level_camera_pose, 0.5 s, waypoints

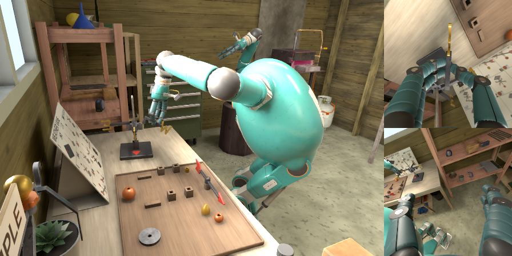R 196 164 1566, -82 50 -29, -21 21 96, 126, tips 0 -75 146, 12 74 147, -12 74 147. L -136 354 940, -20 98 -7, -33 -13 -94, 4, tips 0 11 145, 12 -10 146, -12 -9 147. Base. Camera 525, 1 37 93, 100 -2 0
R549541641418550471479521596126t500500500i500500500m500500500 L466589485480598493467487406004t500500500i500500500m500500500 B500500500

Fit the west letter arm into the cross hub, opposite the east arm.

L459584501509600502514501401000t500480490i500515493m500516493
